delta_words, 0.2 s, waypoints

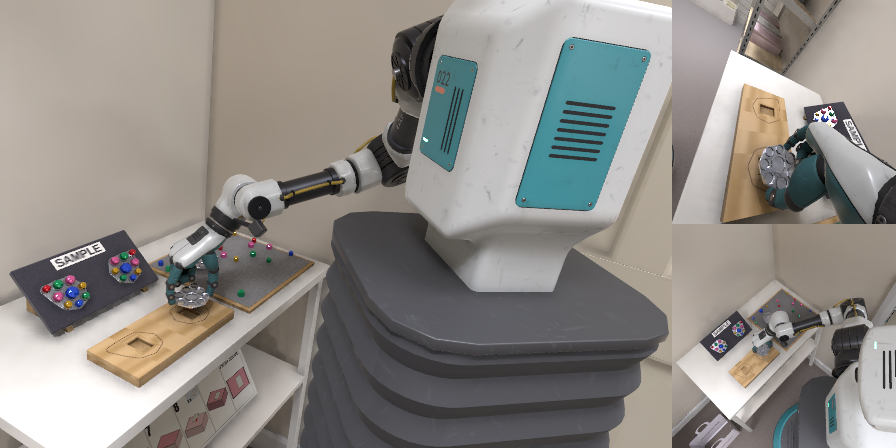R -210 532 825, 0 100 0, -81 0 -59, 40, tips 15 10 125, 15 85 126, 6 44 67, -10 42 59, -22 40 54. Base. Camera 591, 6 38 92, 99 -15 0

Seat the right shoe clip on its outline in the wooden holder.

R left 2 down 17 near 3 ccw 1 close 15t500505500i500496500m500500500r500500500l500500500 B500500500
